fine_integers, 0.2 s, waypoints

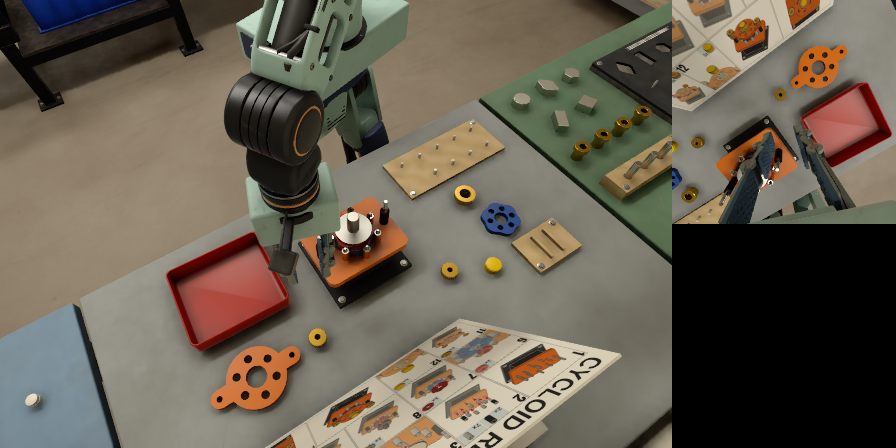R 334 -362 138, 2 -1 -100, -56 -83 0, 36. Base. Camera 566 -515 682, -39 36 -85, 73 69 -4
33449,-36167,13781,29946,-9264,306,3555,0,0,0

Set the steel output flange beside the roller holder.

32873,-31444,15724,30458,-7609,175,3147,-1,0,0
